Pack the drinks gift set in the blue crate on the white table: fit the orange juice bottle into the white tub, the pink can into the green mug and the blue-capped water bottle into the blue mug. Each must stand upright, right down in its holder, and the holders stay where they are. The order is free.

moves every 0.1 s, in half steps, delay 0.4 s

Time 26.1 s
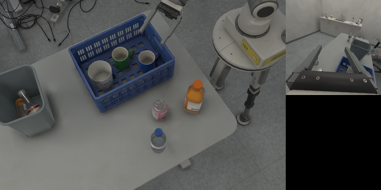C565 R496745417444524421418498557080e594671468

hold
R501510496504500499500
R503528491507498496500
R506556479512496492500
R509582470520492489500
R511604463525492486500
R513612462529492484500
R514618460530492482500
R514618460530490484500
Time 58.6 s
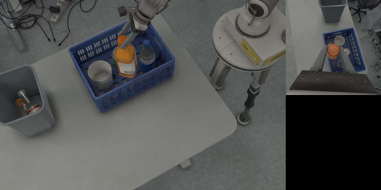C565 R467755421447584490481500598040e548698499

R409542530
R439556520
R468562511
R492554502
R502540499
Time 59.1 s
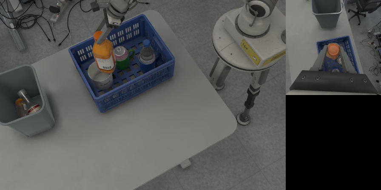C565 R443758429447584489480500598040e537710496

R504530499
R504532499
R503546501
R503556501
R504568501
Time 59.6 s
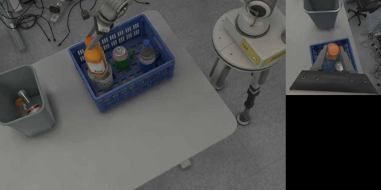C565 R434773432447584489479500598040e531719496

R502570499
R502562499
R502548499
R503534501
R503524501
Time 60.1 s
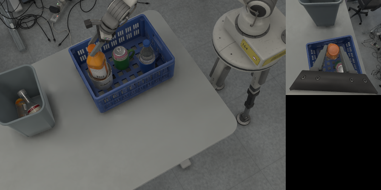C565 R435788431447584489479500598040e529725498

R503510501
R502500499
hold
hold
R500504500499500498526
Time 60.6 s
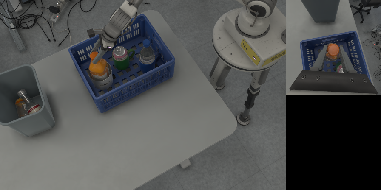C565 R435800431447584489479500598040e527729498

hold
hold
hold
R504494501500500500504
R511480503e509478503
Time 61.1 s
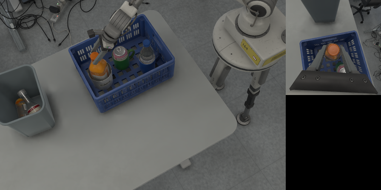C565 R435800431447584489479500598055e527730498

R525458506500500500508
R539438510
R559430512
R577430517
R588444519
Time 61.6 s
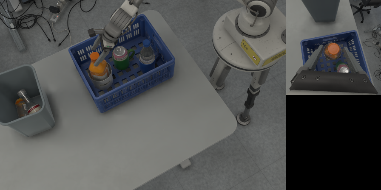C565 R437796432447584489479500598078e529726499

R591458521
R580474518
R561484514
R538492507
R518496503
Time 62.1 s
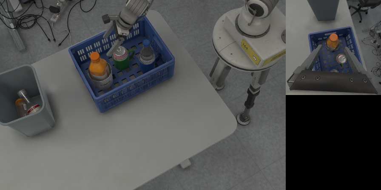C565 R453782435447584489479500598078e539715507

hold
hold
hold
hold
hold
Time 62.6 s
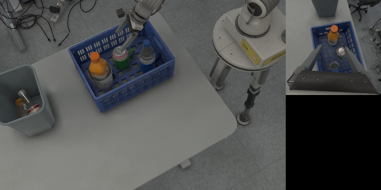C565 R464779438447584489479500598078e548708512

hold
hold
hold
hold
hold
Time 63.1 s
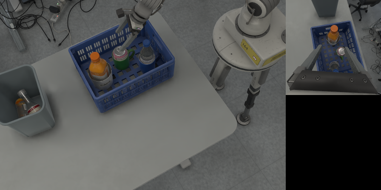C565 R464779438447584489479500598078e548708512

hold
hold
hold
hold
hold
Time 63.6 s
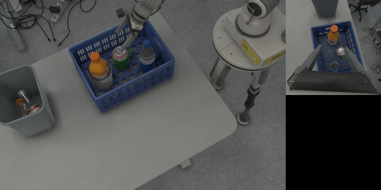C565 R464779438447584489479500598078e548708512

done
